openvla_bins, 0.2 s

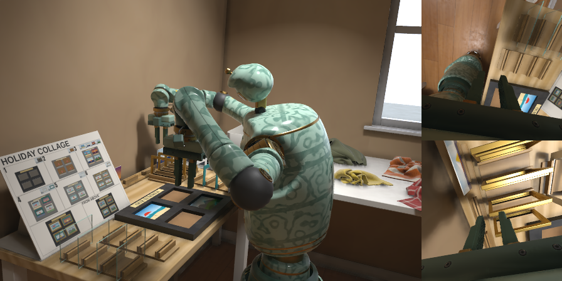R -219 5 1801, -2 98 22, 91 11 -40, 26. L -69 111 1072, -6 97 24, -91 -15 38, 26. Base. Camera 605, 6 -97 -24

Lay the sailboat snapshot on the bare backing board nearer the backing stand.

129 122 167 130 128 130 60 128 128 128 128 128 128 60 128 128 128
